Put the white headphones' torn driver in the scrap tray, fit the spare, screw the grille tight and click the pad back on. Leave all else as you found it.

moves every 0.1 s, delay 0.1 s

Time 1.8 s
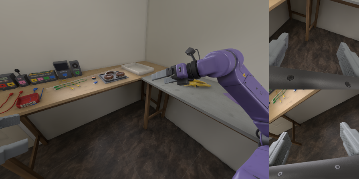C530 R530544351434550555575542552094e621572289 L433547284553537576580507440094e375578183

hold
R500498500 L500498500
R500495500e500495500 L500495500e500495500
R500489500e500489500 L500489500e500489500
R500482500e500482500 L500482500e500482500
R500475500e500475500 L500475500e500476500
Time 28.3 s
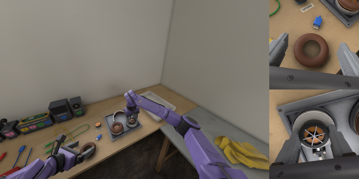C530 R495634363500600500410500456054e568598326 L434627316524563574595500469094e371566212

hold
R500500500500488500500
R500500500500474500500
R500500500500455500500
R500500500500440500500
R500500500500430500500
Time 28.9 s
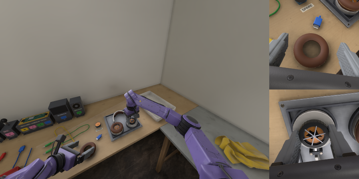C530 R495634363500600500421500439054e568597326 L434627316524563574595500469094e371566212

R501500500500425500500
R501500500500423500500
R500500500500422500500
R500500500500422500500
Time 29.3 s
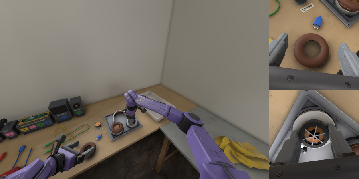C530 R495634363500600500483500401054e570592327 L434627316524563574595500469094e371566212

R500500500500422500500
R500500500500422500500e502487501
R500500500500422500500
R500500500500422500500
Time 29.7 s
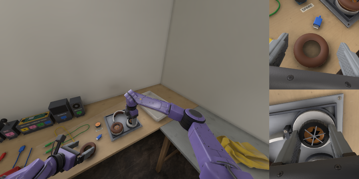C530 R495634363500600500561500420054e571587327 L434627316524563574595500469094e371566212

R500500500500422500500
R500500500500422500500
R500500500500422500500
R500500500500422500500e500491500
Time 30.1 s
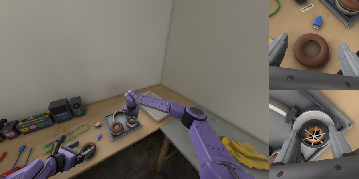C530 R495634363500600500599500490054e571583328 L434627316524563574595500469094e371566212

R500500500500422500500
R500500500500421500500
R500500500500421500500
R500500500500421500500
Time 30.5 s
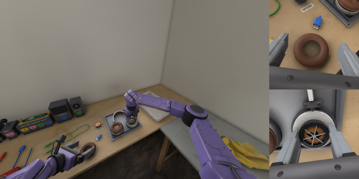C530 R495634363500600500575500566054e571580328 L434627316524563574595500469094e371566212

R500500500500422500500
R500500500500422500500
R500500500500422500500e501491499
R500500500500422500500
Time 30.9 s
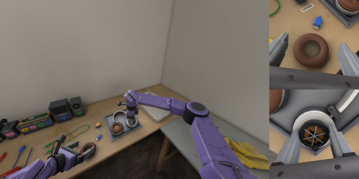C530 R495634363500600500503500600054e571576328 L434627316524563574595500469094e371566212

R500500500500422500500
R500500500500422500500
R500500500500422500500
R500500500500422500500e500493499
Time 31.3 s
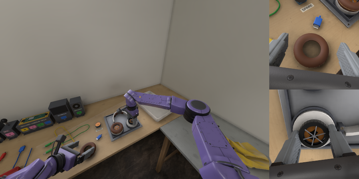C530 R495634363500600500429500571054e571573327 L434627316524563574595500469094e371566212

R500500500500421500500
R500500500500421500500
R500499500500425500500
R501497500500445500500
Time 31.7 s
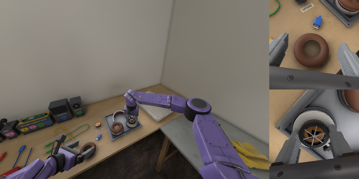C530 R495634363500600500400500496054e570570327 L434627316524563574595500469094e371566212

R501496500500467500500
R500495500
R500497500
hold
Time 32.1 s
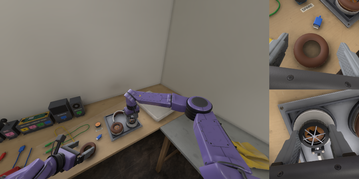C530 R495633363500600500413500451054e570568327 L434627315524563574595500469094e371566212

hold
hold
R500492500500502500500 L506494504500500500466
R500483500500505500500 L514488510
